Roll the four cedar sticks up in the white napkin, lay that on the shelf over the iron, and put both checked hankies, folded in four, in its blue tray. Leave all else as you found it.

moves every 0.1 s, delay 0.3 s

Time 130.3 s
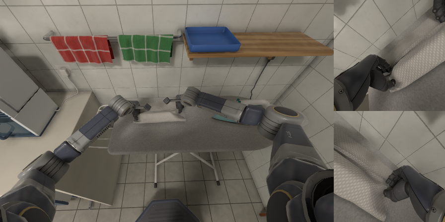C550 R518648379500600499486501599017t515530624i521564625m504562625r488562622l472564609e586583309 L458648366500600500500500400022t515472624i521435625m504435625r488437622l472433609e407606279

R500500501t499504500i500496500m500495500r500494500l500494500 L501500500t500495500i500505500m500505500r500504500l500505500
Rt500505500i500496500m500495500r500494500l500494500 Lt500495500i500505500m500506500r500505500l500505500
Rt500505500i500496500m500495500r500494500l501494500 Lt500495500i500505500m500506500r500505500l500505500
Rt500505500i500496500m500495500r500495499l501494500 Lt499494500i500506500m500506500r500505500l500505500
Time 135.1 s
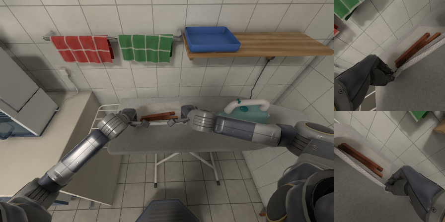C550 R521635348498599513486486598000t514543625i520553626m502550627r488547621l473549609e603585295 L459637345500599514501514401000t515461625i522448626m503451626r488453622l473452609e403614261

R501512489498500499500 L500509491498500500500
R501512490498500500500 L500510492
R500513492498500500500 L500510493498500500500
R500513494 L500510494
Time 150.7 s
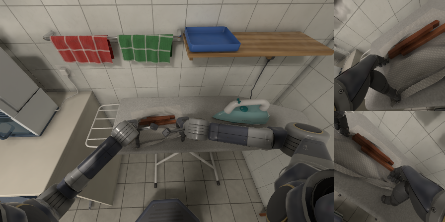C550 R517643336500600499483501599055t515512624i521582625m504581625r487582622l473584609e600588297 L462647335500600499525499403096t515512623i521394624m504393626r487393621l472396602e413621259

R500500504t500512500i500488500m500488500r500488500l500489500 L501500496
R500499509501500500500t500512500i500488500m500488500r500488500l500489500 L501500492
R500499511t500511500i500488500m500488500r500487500l500489500 L501500491
R500499511t500510500i500492500m500490500r500494500l500490500 L502500492
R499499509t500508500m500495500r500494500l500495500 L502499494501500500500
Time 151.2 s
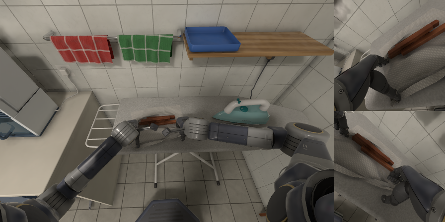C550 R517644337500600498484502599047t515515625i521578626m504577625r487578622l473580609e599587297 L462647334500600499525499403096t515512623i521394624m504393626r487393621l472396602e413621258

R500500508t500504500i500495500m500496500r500496500l500495500 L501500496
R500500507501500500500t500502499i500498499m500499499r500493500l500494500
R500499505t501509497i499494498m500496499r500499500l500498500 L500501498
R500499503t500503499i500498500m500499500 L500502499
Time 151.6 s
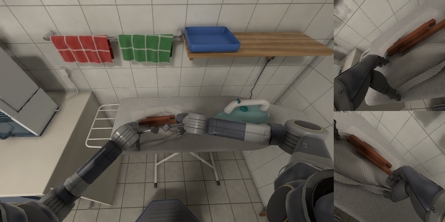C550 R517643342500600499483501599020t515529625i521565626m504564625r487566622l473567609e599586298 L463647331500600500525500403096t515512623i521394624m504393626r487393621l472396602e414622256

R500500502t501509498i500495499m500498500 L500503499501500500500
R499502501t501513496i500493498m500497499 Le497498500
R499505501t499496502i500502501m500501501
R500508500t499491503m500502501
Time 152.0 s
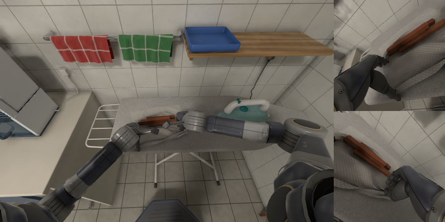C550 R517643344500600500483500599010t516536623i521560624m504561625r487562622l472563609e598586299 L463648331500600500525500403096t515512623i521394624m504393625r487393621l472396602e414623255

R500508499 Lm500501500
R500507499
R500505499i500501500e499507497
R500503500e500506497 Lm501501500
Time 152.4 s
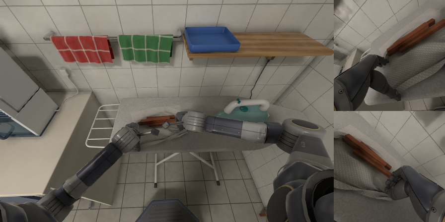C550 R517646345500600500483500599009t515536624i521560625m504561625r487563622l472564609e598586299 L463648331500600501525501403096t515512623i521394624m504393625r487393621l472396602e413622255

R500503500e500502499
hold
hold
R501503498t500496500i500503500m500503500r500503499l500503500 Lm500502501
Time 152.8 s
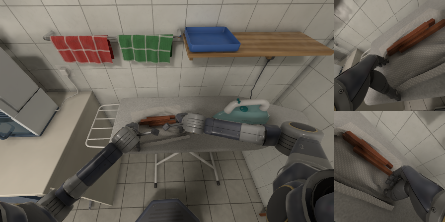C550 R517648345500600500483500599014t515532624i521562626m504562625r487563622l472564609e597588298 L463648331500600501525501403096t515512623i521394624m504393625r487393621l472396602e413622255

R501503497t500486500i500511500m500511500r500510499l500510500
R501503496t500475499i500519500m500519500r501513500l500518500
R501502495t500462498i500528499m500525500r501519501l499523499
R501502495t501456495i499534498m500533499r500522501l499523496
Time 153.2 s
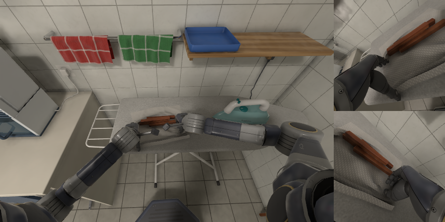C550 R517648345500600500483500599016t515532624i521563625m504563625r487564621l472566609e598588298 L463648331500600501525501403096t515512623i521394624m504393625r487393621l472396602e413622255

R501502496t500474497i499532496m500532497r500518500l500517495
R501502496t500495501i500523496m500527497r500516499l501510496
R501501496t499507503i500510498m500516497r500510499 Lm500502501
R500500496i501494503m500507499
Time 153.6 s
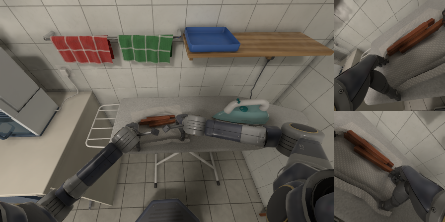C550 R517648344500600500483500599091t516489622i521596624m504593625r488589623l471594607e598589298 L463648331500600501525501403096t515512623i521394624m504393625r487393621l472396602e413622255

R500499497t500505501i500489504m500494502
R500499497i500491503m500488503
R501500496t500503501i500494501m500488503
R501501495t500507501i500496501m500496501r500497500l500498501
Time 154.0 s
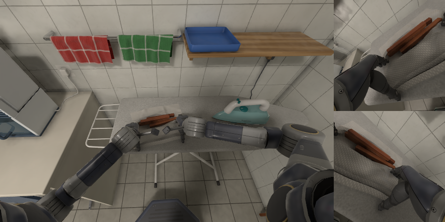C550 R517649342500600500483500599096t515491624i521607624m504615622r488601622l472600604e598589297 L463648331500600502525502403096t515512623i521394624m504394625r487393621l472396602e413622255

R500501495500500500500t500500501i500499500m500494501r499500500l500501500
R500501495t500498500m500493501r500501500
R500501495m500493501
R500501495t500497499
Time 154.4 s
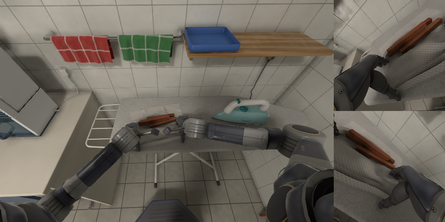C550 R518649341500600501484499599092t515496625i521601625m504606624r488600622l472600605e599589296 L463648331500600502525502403096t515512623i521394624m504394625r487393621l472396602e413622255

R501501495m500495501 Lm501502500
R501501495
R500502495t501500500
R500502495t500501500
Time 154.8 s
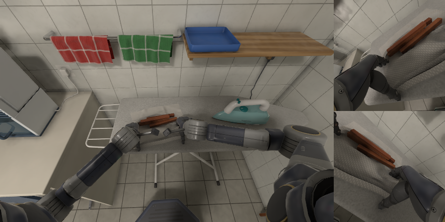C550 R518648340500600501484499599093t515493624i521600625m504601625r488602622l473600605e599589296 L463648331500600502525502403096t515512623i521394624m504394625r487393621l472396602e413622255

R500501495
R500501495
R501502495
R501502495 Lm500502501
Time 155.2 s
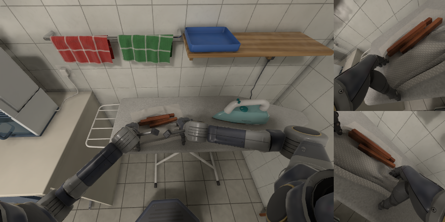C550 R518648338500600501483499599093t515493624i521601625m504601625r488602622l473600605e600590295 L463648331500600501525501403096t515512623i521394624m504394625r487393621l472396602e413622255

R500502494
R500502494
R500502495
hold
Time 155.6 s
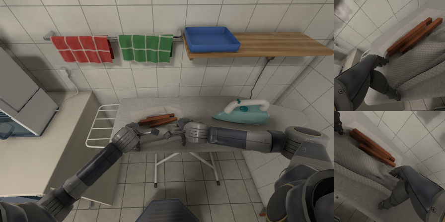C550 R518648337500600501484499599093t515493624i521601625m504601625r488602622l473600605e600590295 L463648331500600501525501403096t515512623i521394624m504394625r487393621l472396602e413622255

R500501497
hold
Lm501501501
R500500498t500506500i500495500m500494500r500496500l500496502 L500500499t500496501i500504501m500505500r500505500l500503502
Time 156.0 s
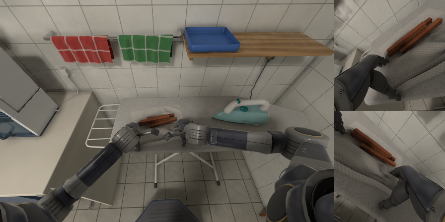C550 R518648336500600501483499599093t515493624i521601625m504601625r488602622l472600605e600590295 L463648331500600501525502403096t515512623i521394624m504394625r487393621l472396602e413622255

R500493499t500514500i500488500m500488500r500488500l500489504 L500493499t500489501i500512501m500512500r500513500l501509504
R500486500t500513500i500488500m500488500r500488500 L500485500t500488501i500513501r500513500l501509504
R500483500t500513500i500489500m500488500r500488500l500491502e501495502 L499482501t500487500i500512500m500512500r500513500l500507503
R500484501t500514500i500488500m500488500r500488500l500488501 L499484501t500488500i500511500m500512500r500513500l500508503
R499487505t500513500i500488500m500488500r500488500l500487500 L499487504t500488500i500511500m500512500r500513500l500515502
R498489509t500511500i500488500m500488500r500488500l500488500 L498489507t500487500i500511500m500512500r500512500l500516501
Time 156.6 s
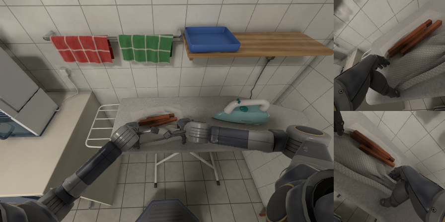C550 R518645336500600500484500599070t515505624i521590625m504590625r488591622l473590608e601588295 L463645331500600501525501403083t515502624i521406626m504404625r487405621l473404606e413622257

R498490515500501500500t500509500i500488500m500488500r500488500l500489500 L496491512t500489500i500512500m500512500r500512500l500512500
R497490520t500509500i500495500m500495500r500489500l500495500 L495491516500499500500t500490500i500512500m500512500r500512500l500512500
R496491524t500502500i500494500m500495500r500495500l500496500 L494491519t500491500i500512500m500512500r500507500l500506500
R496492526t500503500m500496500r500497500 L493492521t500491500i500506500m500505500r500505500l500505500
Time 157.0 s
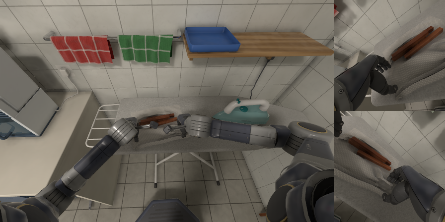C550 R518639338500600500483500599041t515520624i521575625m504575625r488577622l472575609e600586297 L462639333500600501525501403054t515487624i521419626m504419625r487421621l472420609e413620262

R496492527501501500500t500502499m500498499e491496510 L493493522500500500500t500497500i500504500m500504500l500503500
R496494527t501512497i500494498m500497499e490498509 L494494522t500496500
R497496526t500502500i500498500m500499500 L494495521500499500500t501492498i500506499m500504499
R497497523t501507499i500496499m500497500 L495497518t500498500i500500499m500501500
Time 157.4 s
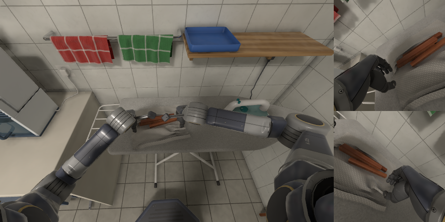C550 R516636349500600500484500599026t515526624i521566626m504567626r488567622l472569609e597582301 L459636342500600500526500403028t515475624i521433626m504433625r487432621l472430609e412617269

R497498520t499495502i500503501m500500501 L496499516i500499500e498492511
R498499519m500501500 L497500515
R498501518 L497500514
R498502517t500498500 L497501514
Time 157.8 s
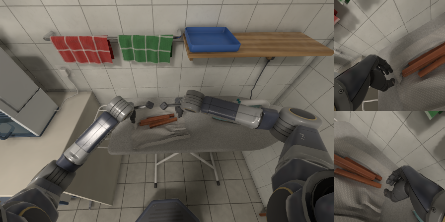C550 R515634361500600500485500599016t515532623i521562625m504565625r488566622l472568609e593580305 L457634351500600499527499404018t516469624i521437625m504435625r487434621l472432609e411612275

R498502516 L498502513500499500500
R498503516 L498503512
R498504516 L498504513
R499505515 L498506512
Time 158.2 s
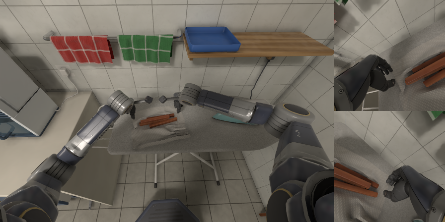C550 R514634369500600500485500599022t515528625i521565626m504565625r488566622l472568609e589579308 L455634359500600499527500404022t515472624i521435625m504435625r487434621l472432609e411610279

R499506514 L498507511
R499507514 L498507511500499500500
R498508514 L499508511
R499509512 L499508510
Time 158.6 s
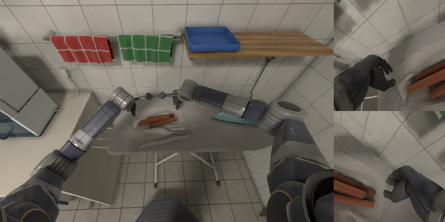C550 R513636377500600501485499599022t515528624i521565626m504566625r488566622l472568609e585579310 L455636365500600499527499404022t515472624i521435625m504435625r487434621l472432609e413608282

R499505506 L499505505
R500501501 L500501501
hold
hold
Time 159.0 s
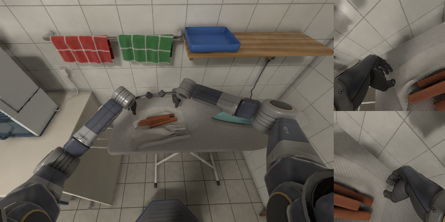C550 R512640383500600500485500599022t515528624i521565626m504566625r488566622l472568609e581579312 L454640370500600499528499404022t515472624i521435625m504435625r487434621l472432609e414607284

hold
R500505499e498507499 L500505499e499499500
R500510499 L500510499501500500500e499501499
R500511499 L500510499
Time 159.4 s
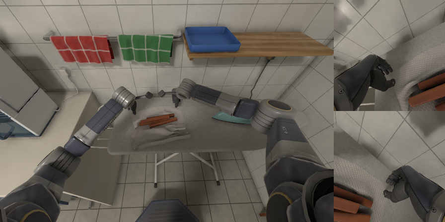C550 R512641384500600501485499599022t515528624i521565626m504566625r488566622l472568609e581580312 L454641370500600499528499404022t515472624i521435625m504435625r487434621l472432609e414607284

R500509499 L500509499
R500507499 L500508499
R500506499 L500507499501500500500
R500506499 L500505499
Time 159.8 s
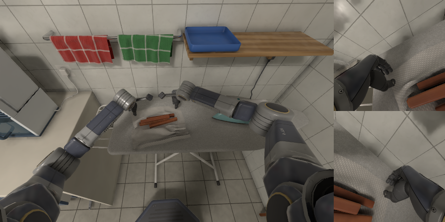C550 R512644384500600501485499599022t515528624i521565626m504566625r488566622l472568609e580582311 L454644370500600500528500404022t515472624i521435625m504435625r487434621l472432609e414608283

R500505498 L500504499
R500503499 L500503499
R500503499 L500503499
hold
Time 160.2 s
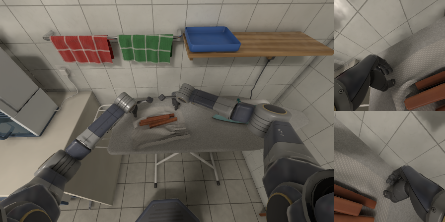C550 R512648384500600501485499599022t515528624i521565626m504566625r488566622l472568609e580584311 L454647371500600500528500404022t515472624i521435625m504435625r487434621l472432609e414609282

hold
Ri501500500
hold
Rt500504500i500495500m500496500r500496500l500496500 Lt500496500i500504500m500504500r500504500l500504500
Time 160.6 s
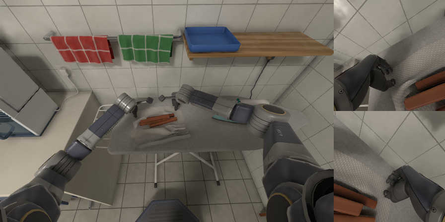C550 R512648385500600501485499599022t515529624i521565626m504566625r488566622l472568609e579584312 L454648371500600501528501404022t515472624i521435625m504435625r487434621l472432609e415610282

R500503500r500495500l500495500 L500503500t500495500i500505500m500505500l500505500
R500503501t500505500i500494500m500495500r500495500l500495500 L500503501i500506500m500505500r500505500l500505500
R501503501t500505500i500493499m500495500r500495500l500495500 L499503502t500493500i500506500m500505500r500505500l500505500
R500503501t500505500i500493499m500495500r500495500l500495500 L498503503t501492499i500506500m500505500r500505500l500505500
R500503501t500505500i500493499m500495500r500495500l500495500 L498504503t501491499i500506500m500506500r500505500l501505500
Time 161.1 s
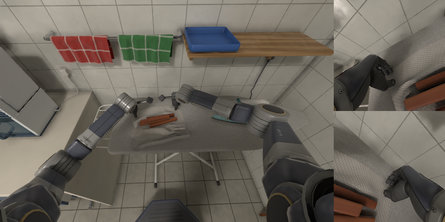C550 R512648385500600501485499599017t515530624i521563626m504562625r488562622l472564609e579584312 L454648371500600501528501404018t514471625i521438626m504439625r487437621l472436609e415610282

R500503502t501506500i500495500m500495500r500495500l500494500 L499504503t501491499i500506500m500506500r500505500l501505500
R500503503t501507499i500496500m500495500r500495500l500494500 L499504503i500507499m500506499r500505500l500505500
R501504503t501509499i500495500m500495500r500495500l501494500 L499504503t500492499i500507498m500506499r500505500l500505500
R501504502t501504499i500495500m500495500r500494500l501494500 L499504502t500491499m500505500r500505500l500505500
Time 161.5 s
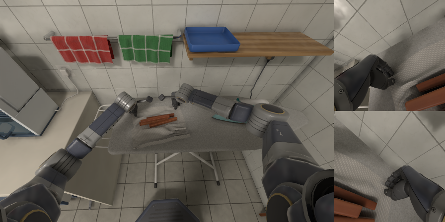C550 R512648386500600501485499599008t514533625i521555625m504556625r488556622l472558609e578584313 L453648373500600500528500404008t515468625i521445626m504445626r487443621l472442609e415609284

Ri500495499m500495500r500495500 Lt500491499m500504500r500505500l500505500
Rt501510497m500499499 L499504501t501489497m500501499r500504500
Rt502522493i499493497m500497498 Lt503478492i499509497m500504498
Rt503532487i498488494m500495496 Lt504469486i498514494m501506496
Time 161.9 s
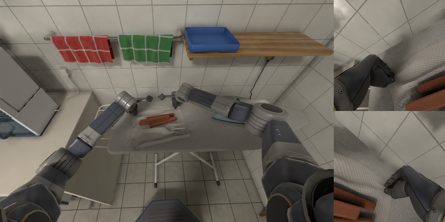C550 R512648387500600501485499599000t515535625i521550626m504550625r488549622l472550610e578584313 L453648374500600501528500404000t514464626i521451625m504452625r487449622l472449609e415609284

Rt504534486i498487494m501494497 Lt504468485i498516493m501508496
Lt504468485i497516493
R501503500t505532486i498487494
Rt504531486m500493497
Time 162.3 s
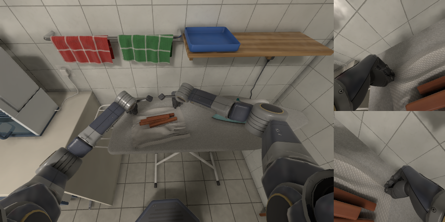C550 R512648387500600501485499599000t514537625i521548625m504547623r488547622l473549609e578584313 L453648374500600501528500404000t514461625i523452625m504452625r487453622l472451609e415609284

hold
Rm500492496
R502501499i498487494 L498501499
R502498499t506531486 L498498499
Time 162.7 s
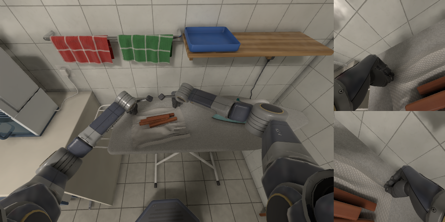C550 R511648387500600501485499599000t513540625i521546624m504548625r488547622l473549609e578583313 L453648374500600501528501404000t513460625i521451625m503452625r487453622l472451609e415609284

R502494499501500500500 L498494500501500501500
R501490498502499500500 L499490500502500501500
R501488497502499500500 L500488499502501501500
R501487497502500501500 L500487499502501500500
R500488498502500501500 L500489500502501500500
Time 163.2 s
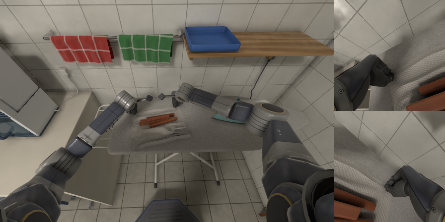C550 R512647386500600501485499599000t512545623i521546624m503548625r488547622l473549609e579583312 L453647373500600501528501404000t513460625i521451625m503452625r487453622l472451609e415608283

R500491499502499500500 L500490500
R500493499t503497501i500504501m501501500r500504500l500502500 L500493500501500501500
Rl500504500 L500496500
hold
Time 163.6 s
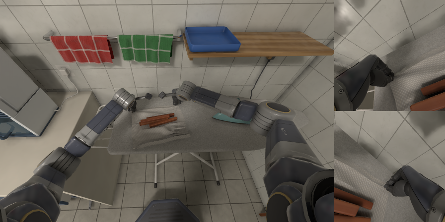C550 R512642386499600504485496599000t512546623i521546624m503549625r488547622l473549609e581581312 L453642374499600504527504404000t513460625i521451625m503452625r487453622l472451609e414608284

Rt503504499i500501500
Rm500499499
Rt503502500i501503501m500500499
hold
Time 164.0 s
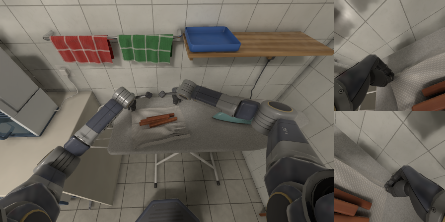C550 R512640386499600505484495599000t512542624i521548625m504550626r488551622l473552609e582580312 L453640374498600505527505404000t513460625i521451625m503452625r487453622l472451609e414607284

Ri501503501
Rt502501499m500499500
Ri500503500
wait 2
Ri501503500
Rm500499499
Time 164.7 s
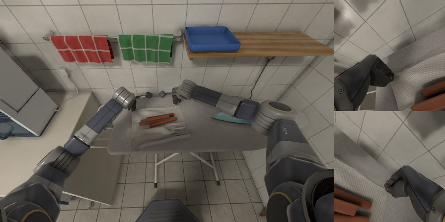C550 R512640386499600505484495599000t512542624i521548625m504551626r488551622l473553609e582580312 L453640374498600505527505404000t513460625i521451625m503452625r487453622l472451609e414607284

hold
Rt501502499
hold
hold
Rt501503499
hold
hold
Rm501499500
Ri501503501
hold
Ri501504501
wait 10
Rt500502499i501504501
hold
hold
R500499499499500500500i502504501
R499500498t500498500i502509502m499503500r500504500l499504500
R498500498499499500500t500487501i502518503m499513501r500508500l497512501
R498501498t500478501i502523502m500517502r500519501l499515500
R499501499499500500500t501480500i501517500m500517500r500514500l501516500
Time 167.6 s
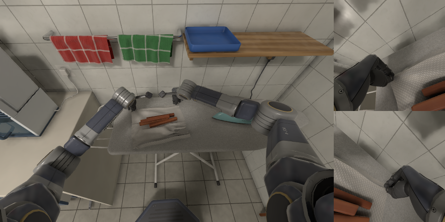C550 R512640385499600504484496599000t512542623i523548625m504551626r488551622l473553609e581580312 L453640374498600505527505404000t513460625i521451625m503452625r487453622l472451609e414607284

R499502498498500499500t501489500i499512499r500509499l502509499
R499502499i498506499r500505499l501506499
R499502499499499500500t501500500i498503499
R500502499498499500500r500503500
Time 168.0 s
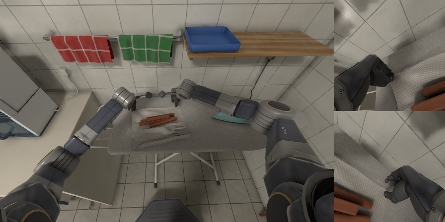C550 R511641385499600503483497599029t513523624i524567628m504567627r488567622l471568610e581580312 L453640374498600505527505404000t513460625i521451625m503452625r487453622l472451609e414607284

R500503499t501501500i499500499
R500505499
R500508498
R501509499t501501501i499499500
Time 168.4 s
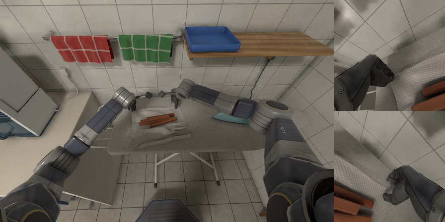C550 R511642385500600500482500598037t514520624i522573626m504572626r488572622l472574609e580580312 L453640374498600505527505404000t513460625i521451625m503452625r487453622l472451609e414607284

R501508499
R500506499t501501500
R499505499
R500504499
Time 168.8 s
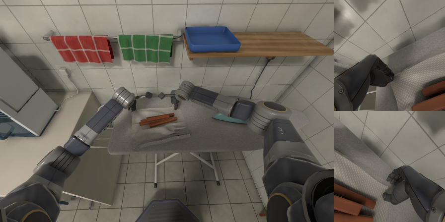C550 R511646385500600500482500598037t514521624i521573626m504572626r488572621l472574609e579582312 L453640374498600505527505404000t513460625i521451625m503452625r487453622l472451609e414607284

R500503498
hold
R500503498499500500500
hold
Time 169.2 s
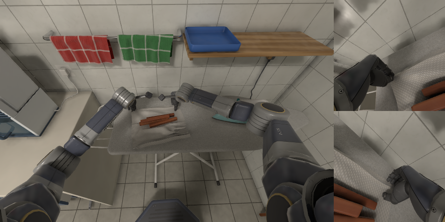C550 R511648385500600500482500598035t515522624i521572626m504571625r488573621l472574609e578583312 L453640374498600505527505404000t513460625i521451625m503452625r487453622l472451609e414607284

Rm501501500
Rt500504500i500495500m501496500r500496500l500495500
Rm500495500r500495500l500494500
Rt500505500i500494500r500495500
Rt500504500i500493499m500495500r500495500l500495500
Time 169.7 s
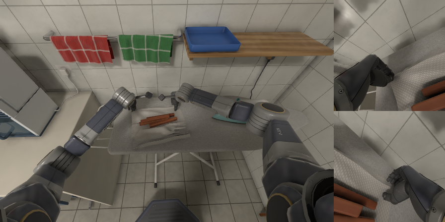C550 R511648386500600500482500598035t515522624i521572626m504572625r488573621l472574609e578583312 L453640374498600505527505404000t513460625i521451625m503452625r487453622l472451609e414607284

Rt500504500i500493499m500495500r500495500l500495500
Rt500504500i500493499m500495500r500495500l500495500
R501503497t500504500i500495500m500495500r500495500l500495500
Rt500504500i500496500m500495500r500495500l500495500
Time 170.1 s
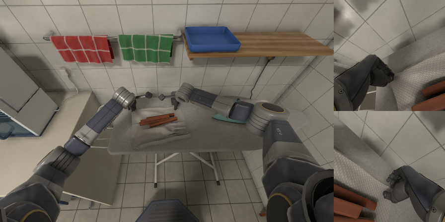C550 R511648386500600500482500598026t515526624i521569626m504566625r488567622l472568609e578583312 L453640374498600505527505404000t513460625i521451625m503452625r487453622l472451609e414607284

Rt500505500i500496500m500495500r500495500l500495500
Rt500505500i500495500m500495500r500495500l501495500
Rt500506500i500495500m500495500r500495500l501495500
Rt500507499i500495500m500495500r500495500l500495500
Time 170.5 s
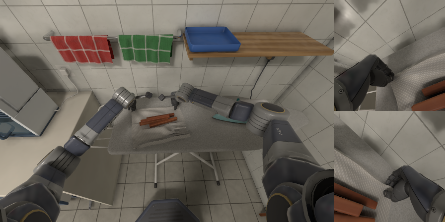C550 R511648385500600500482500598017t515529625i521561625m504560625r488560622l472561609e578583312 L453640374498600505527505404000t513460625i521451625m503452625r487453622l472451609e414607284

Rt500508499i500495500m500495500r500495500l500496500
Rt500509499i500495500m500495500r500495500l500495500
Ri500495500m500495500r500495500l500495500
Rt501504499i500494499m500496500
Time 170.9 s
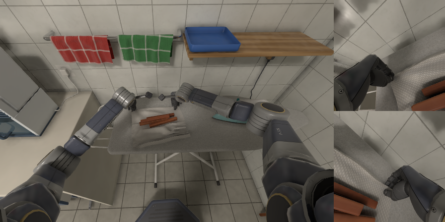C550 R511648385500600499482501598009t515531625i521555625m504554625r488554622l472555609e578583313 L453640375498600505527505404000t513460625i521451625m503452625r487453622l472451609e414607285

Rt501511497m500498499
Rt502522493i499491497m500496498
Rt504532487i499488494m501494496
Rt504533485i499486493m501494496
